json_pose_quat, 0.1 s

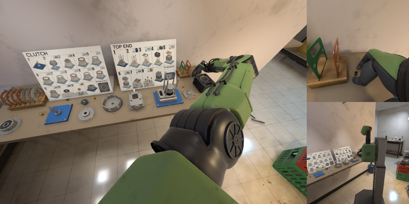R 301 -787 15, 41 19 -89, 41 -91 0, 15, tips 15 26 124, 15 68 125, 7 44 74, -10 40 66. Base. Head -49 54. Camera 97 -54 567, 38 -44 -81, -75 -66 0
{"arm": {"position": [0.301, -0.787, 0.015], "rotation": [0.051, -0.951, -0.205, -0.227], "gripper": 0.015, "thumb": [0.015, 0.026, 0.124], "index": [0.015, 0.068, 0.125], "middle": [0.007, 0.044, 0.074], "ring": [-0.010, 0.040, 0.066]}, "base": [0.000, 0.000, 0.000], "head": [-0.850, 0.950]}

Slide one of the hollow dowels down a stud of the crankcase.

{"arm": {"position": [0.301, -0.786, 0.013], "rotation": [0.050, -0.951, -0.205, -0.228], "gripper": 0.010, "thumb": [0.015, 0.032, 0.123], "index": [0.016, 0.063, 0.124], "middle": [0.006, 0.044, 0.073], "ring": [-0.010, 0.040, 0.065]}, "head": [-0.848, 0.950]}
